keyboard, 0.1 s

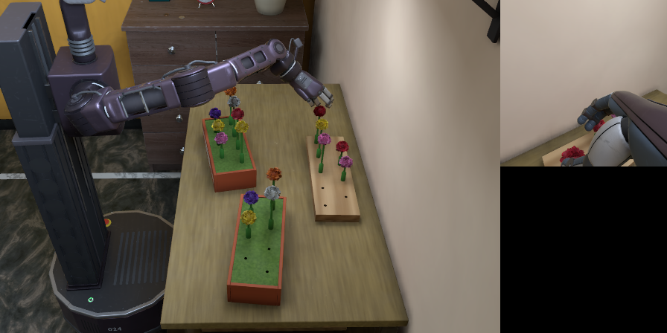R 207 770 1195, 44 82 36, 63 0 -77, 44, tips 13 11 105, 20 68 105, 5 68 105, -8 34 55, -18 33 50. Base. Camera 965, 0 65 76, 100 0 0

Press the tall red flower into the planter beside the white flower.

> f1
